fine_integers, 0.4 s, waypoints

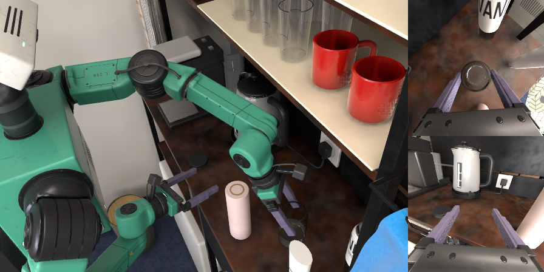R 372 54 75, 93 30 -21, 31 -95 0, 80. L 512 -170 96, 32 -27 -91, -64 -77 0, 69. Camera 196 -606 864, 21 70 -68, 91 -39 -12
37184,5360,7471,-22728,-3539,-18360,7988,51186,-16952,9579,27601,-9932,6057,6913

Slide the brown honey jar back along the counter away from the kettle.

37221,5399,7458,-22713,-3591,-18397,7988,50026,-17725,9108,27623,-9896,6036,5900
